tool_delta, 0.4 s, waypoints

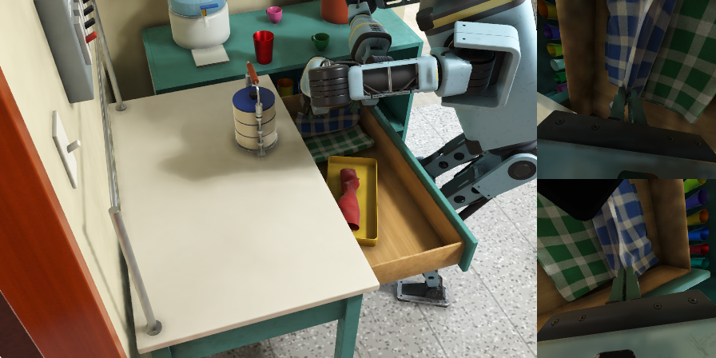R 249 1059 1443, -26 92 31, -20 -36 91, 2. L 100 1058 1401, -18 93 33, 25 37 -90, 8. Base. Camera 1145, -2 69 72, 100 3 0

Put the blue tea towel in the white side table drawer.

R495468509500500500501 L502533510500500500498 B500500500
